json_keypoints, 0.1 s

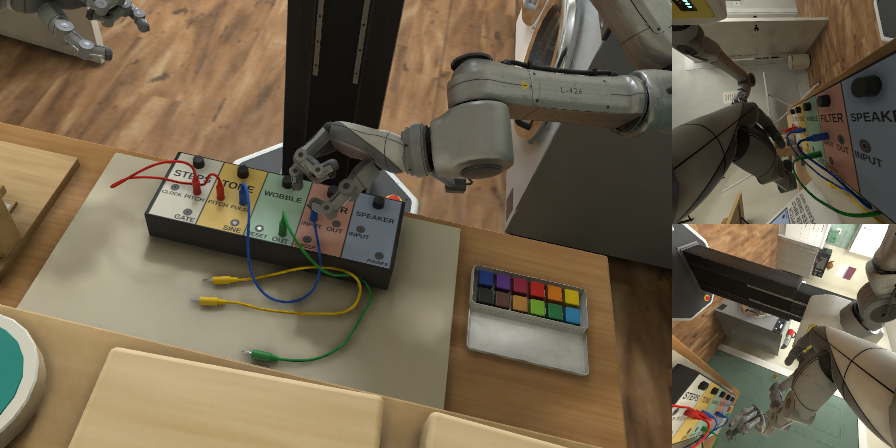R 381 -230 972, 24 90 -35, -97 26 1, 39, tips 13 13 128, 16 89 130, 6 47 80, -11 44 72. L 503 48 879, 60 -59 -54, 66 74 -9, 10, tips 17 -32 122, 18 -70 124, 7 -47 81, -11 -44 71. Base. Camera 1006 137 1466, -62 -5 -78, -20 98 10
{"right": {"points": [352.9, -339.0, 1014.4, 409.7, -237.9, 971.9, 353.0, -222.9, 972.2], "thumb": [12.9, 12.7, 128.5], "index": [16.1, 88.6, 129.8], "middle": [6.5, 46.6, 80.3], "ring": [-11.1, 43.8, 71.6]}, "left": {"points": [431.4, 119.5, 943.4, 513.0, 59.2, 877.5, 493.3, 37.1, 880.1], "thumb": [16.7, -32.5, 122.3], "index": [17.9, -69.5, 124.1], "middle": [7.1, -47.2, 80.7], "ring": [-10.6, -43.7, 71.5]}, "base": [0.0, 0.0, 0.000]}

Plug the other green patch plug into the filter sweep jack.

{"right": {"points": [353.2, -339.1, 1014.4, 410.0, -238.1, 971.6, 353.3, -223.1, 971.9]}, "left": {"points": [433.2, 121.3, 966.7, 516.9, 71.0, 893.6, 491.7, 35.9, 902.2], "thumb": [14.7, -21.4, 122.3], "index": [16.4, -80.1, 124.0], "middle": [7.0, -47.2, 80.8], "ring": [-10.6, -44.2, 71.0]}}
